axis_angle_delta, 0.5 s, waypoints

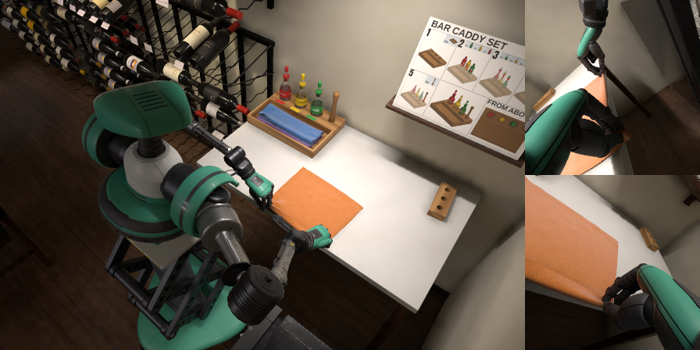R 309 -426 24, 17 -3 -98, 95 -26 17, 0, tips 19 46 122, 25 56 126, 5 48 123, -10 43 56, -22 42 51. L 310 -186 29, 1 -21 -98, 0 98 -21, 0, tips 16 -37 125, 24 -49 125, 6 -46 125, -10 -43 56, -22 -41 51. Base. Camera -304 -698 1169, 49 41 -77, 63 -77 -1

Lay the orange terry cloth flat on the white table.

right position: 0.0 0.0 0.0; gripper: 4.9; thumb: -0.5 -3.2 0.2; index: -0.1 2.3 -0.1; middle: 0.2 3.2 0.2; ring: 0.0 -0.1 0.6; little: 0.1 -0.3 0.8
left position: 0.0 0.0 0.0; gripper: 4.9; thumb: -0.1 2.3 -0.1; index: -0.1 -3.0 0.0; middle: 0.1 -3.3 -0.1; ring: 0.0 0.2 0.6; little: 0.1 0.2 0.6
base: 0.0 0.0 0.0
